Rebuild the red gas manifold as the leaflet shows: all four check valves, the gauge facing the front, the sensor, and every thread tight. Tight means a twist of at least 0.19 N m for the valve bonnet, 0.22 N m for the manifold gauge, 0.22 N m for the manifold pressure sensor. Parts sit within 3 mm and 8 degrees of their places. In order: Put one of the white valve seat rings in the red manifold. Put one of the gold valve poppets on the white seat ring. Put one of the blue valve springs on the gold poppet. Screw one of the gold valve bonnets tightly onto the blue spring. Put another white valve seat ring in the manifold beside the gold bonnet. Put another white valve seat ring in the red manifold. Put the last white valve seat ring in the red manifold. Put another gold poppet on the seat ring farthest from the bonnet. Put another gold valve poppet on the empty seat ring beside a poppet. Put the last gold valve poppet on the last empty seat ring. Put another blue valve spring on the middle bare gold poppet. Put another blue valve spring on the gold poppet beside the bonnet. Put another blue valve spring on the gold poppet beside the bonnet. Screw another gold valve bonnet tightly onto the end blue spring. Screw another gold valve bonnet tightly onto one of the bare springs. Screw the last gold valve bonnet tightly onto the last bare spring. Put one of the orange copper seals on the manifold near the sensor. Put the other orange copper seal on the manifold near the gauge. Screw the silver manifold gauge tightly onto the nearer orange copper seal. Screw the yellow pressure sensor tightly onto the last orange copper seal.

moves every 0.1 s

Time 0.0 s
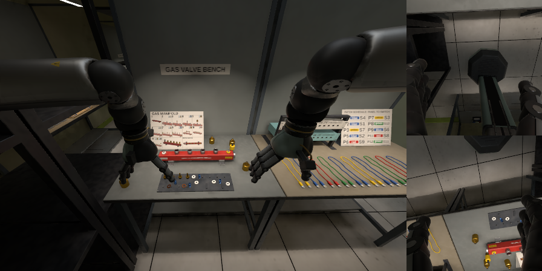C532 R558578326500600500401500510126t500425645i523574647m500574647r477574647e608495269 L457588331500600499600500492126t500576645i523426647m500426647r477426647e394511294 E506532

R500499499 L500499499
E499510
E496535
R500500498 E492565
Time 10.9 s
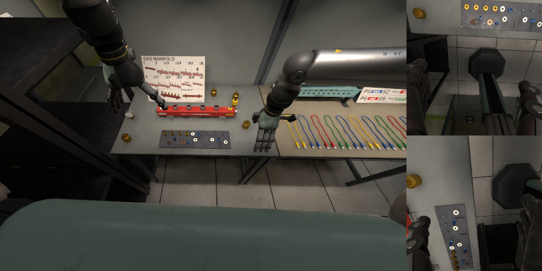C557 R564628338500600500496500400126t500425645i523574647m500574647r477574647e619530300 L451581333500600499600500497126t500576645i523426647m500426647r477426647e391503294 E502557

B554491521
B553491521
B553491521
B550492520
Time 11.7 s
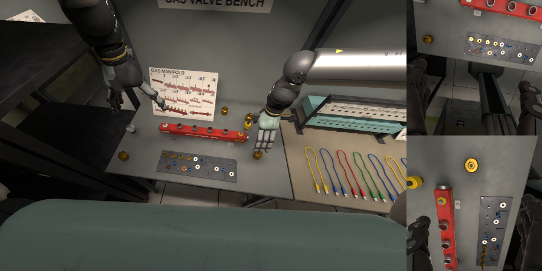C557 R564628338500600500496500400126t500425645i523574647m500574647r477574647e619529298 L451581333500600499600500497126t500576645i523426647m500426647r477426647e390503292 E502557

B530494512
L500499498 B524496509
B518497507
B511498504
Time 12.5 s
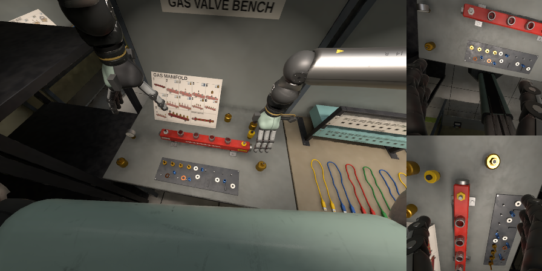C557 R564628338500600500496500400126t500425645i523574647m500574647r477574647e620529299 L451581333500600500600500497126t500576645i523426647m500426647r477426647e390503293 E502557

hold
hold
Li500498499r500498499
Li500491496r500491496
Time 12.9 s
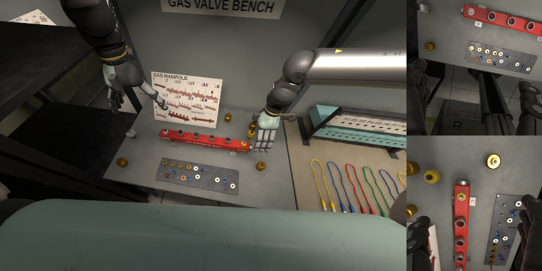C557 R564628338500600500496500400126t500425645i523574647m500574647r477574647e619529299 L451581333500600499600500497126t500576645i523426646m500426647r477426646e391503293 E502557

Li500483491r500483491
Li500481489r500481489
Li500481487r500481487
Li500486490r500486490
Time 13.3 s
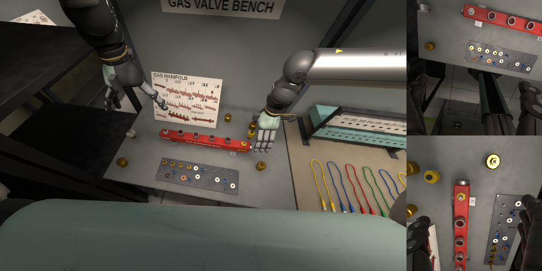C557 R564628338500600500496500400126t500425645i523574647m500574647r477574647e619529299 L451581333500600499600500497126t500576645i523405635m500426647r477405635e391503293 E502557

Li500492494r500492494
hold
L500499498
L503507497500491500500t500496500m500504500e503497500
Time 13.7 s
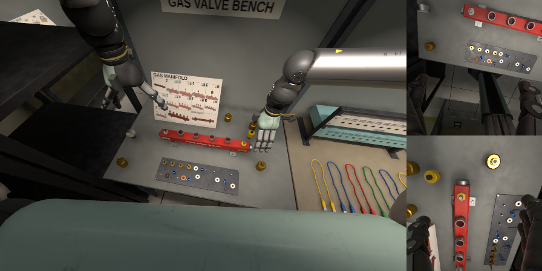C557 R564628338500600500496500400126t500425645i523574647m500574647r477574647e619529299 L451581333500600499600500497126t500576645i523397629m500426647r477397629e391503293 E502557

L507521496500475500500t500493500m500507500e508491500
L512532494500462500500t500491500m500509500e513490503
L515537493500456500500t500490500m500510500e512501513
L517541493501452500500t500491500m500510500e511514523
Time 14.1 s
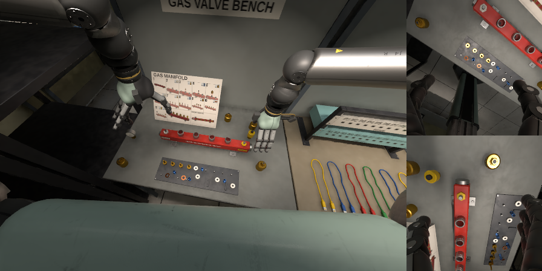C557 R564628338500600500496500400126t500425645i523574647m500574647r477574647e619529299 L456593331500600499589501546112t500566645i523397629m500437647r477397629e395501296 E502557

L520544493501447500500t500492500m500511500
L521544492500446499500t500494500m500511500
L522544490500445499500t500494500m500511500
L522542490500447500500t500493499m500511497
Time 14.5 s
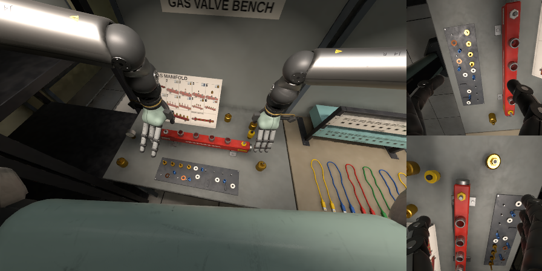C557 R564628338500600500496500400126t500425645i523574647m500574647r477574647e619530299 L465613328500600499528501596090t500558646i523397629m500450647r477397629e401512308 E502557

L523544490500445500500t500493499m500511493
L523544490501445500500t500492499m500511489e524531526
L523542491501446500500t500492499m500510487e526531523
L523542491500446500500t500491496m500510491e525535521
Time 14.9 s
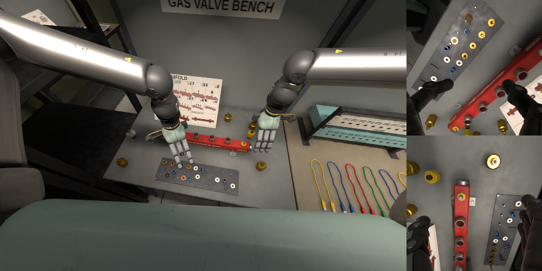C557 R564628338500600500496500400126t500425645i523574647m500574647r477574647e619529299 L475633325500600499448500586067t500550645i523397629m500465636r477397629e412525320 E502557

L522543490500445499500t500490492m500510495e525539518
L521543491501446499500t500490489m500503498e523540515
L520544492500446499500t500491487m500503499e522541512
L519545493500446500500t500491491m500503500
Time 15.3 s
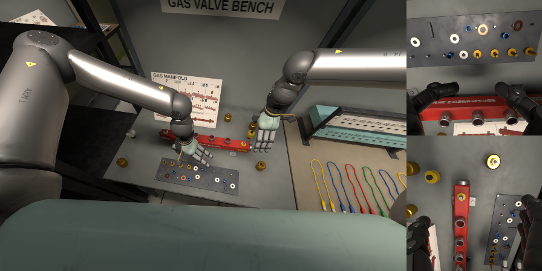C557 R564629338500600500496500400126t500425645i523574647m500574647r477574647e619530299 L485653321500600499402500520046t500536634i523397629m500473631r477397629e423543327 E502557

L517547493500445500500t500492495
L514544494501449499500t500493499
L510540495501454499500t500502503m500506498e509539498
L505532496500463500500t500497501m500501500e507529498
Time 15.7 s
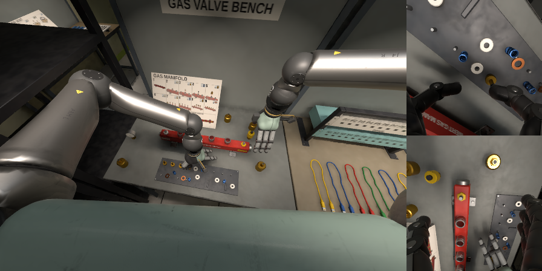C557 R563629338500600500496500400126t500425645i523574647m500574647r477574647e619530299 L492673319500600499417500445035t500529629i523397629m500477630r477397629e430563327 E502557

L501515498500481500500t500497500
Lm500498501
hold
hold
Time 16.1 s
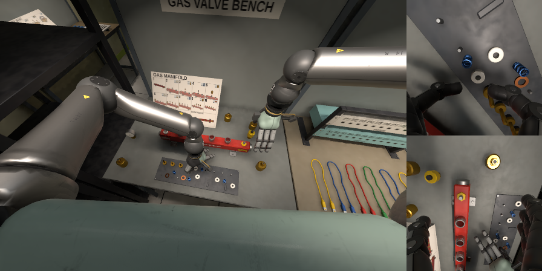C557 R564628338500600500496500400126t500425645i523574647m500574647r477574647e619529299 L492676319500600499427499431032t500527629i523397629m500477631r477397629e431566327 E502557

hold
hold
L499499499
L499498498
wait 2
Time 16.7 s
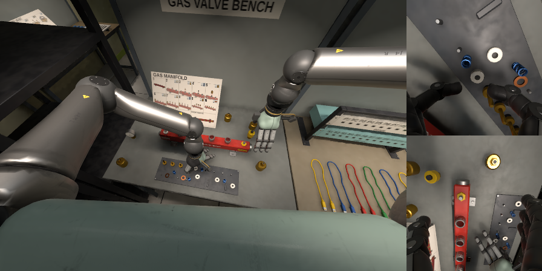C557 R563628338500600500496500400126t500425645i523574647m500574647r477574647e619529299 L492676319500600499427500432032t500526629i523397629m500476631r477397629e430566327 E502557

hold
L497503499
L495506499
L495510499
L497513499
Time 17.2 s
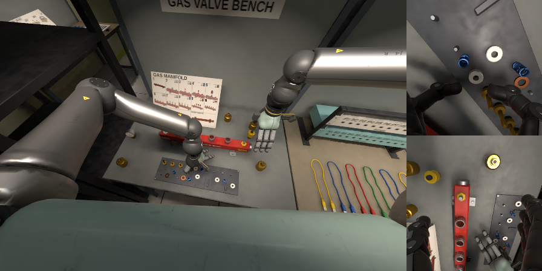C557 R563628338500600500496500400126t500425645i523574647m500574647r477574647e619529299 L491679319500600499427499432032t500526629i523397629m500476631r477397629e430567327 E502557

L498515498
L500515499
L500512499
L499507499
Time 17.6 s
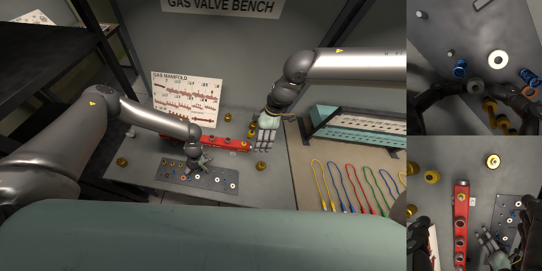C557 R563628338500600500496500400126t500425645i523574647m500574647r477574647e619529299 L490685318500600499427499432032t500526629i523397629m500476631r477397629e430572326 E502557

hold
L499500499
hold
hold
L500495499t500499500
